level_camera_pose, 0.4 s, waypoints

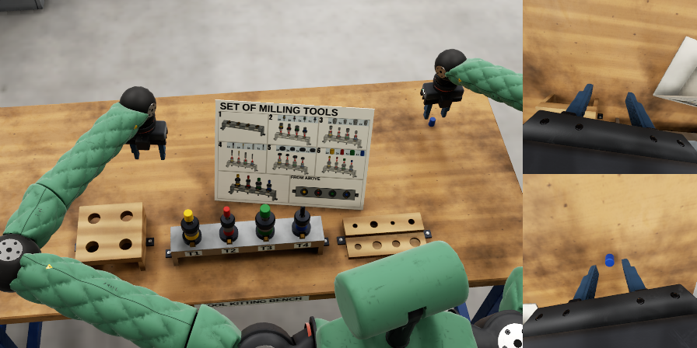R 521 1573 1322, 0 100 0, 99 0 13, 43. L -304 1474 1095, 0 100 1, 100 0 -3, 59. Base. Camera 2426, 0 82 57, 100 0 0
R630893580500600500599500513043 L424868524500600501600500497059 B500500500

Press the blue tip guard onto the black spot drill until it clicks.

R630898580500600500599500513043
